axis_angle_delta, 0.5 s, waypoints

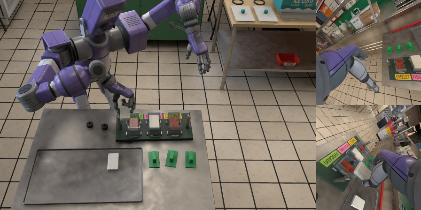R 487 -44 992, 33 -16 -93, 44 90 0, 26, tips 16 18 124, 15 74 125, 7 44 67, -10 42 60. L 500 294 1132, 0 0 -100, -100 0 0, 96, tips 15 12 123, 21 -106 124, 4 -106 125, -13 -107 122. Base. Camera 1419 -445 2019, -61 37 -70, 50 87 3

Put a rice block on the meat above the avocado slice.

right position: -0.9 4.5 -5.7; rotation: -0.08 -0.03 -1.00 0.4; gripper: 1.1; thumb: -0.1 0.5 -0.1; index: 0.1 -0.5 0.0; middle: 0.0 0.0 0.0; ring: 0.0 -0.1 0.0
left position: 0.0 0.0 0.0; rotation: -0.73 -0.67 -0.14 0.1
base: 0.0 0.0 0.0
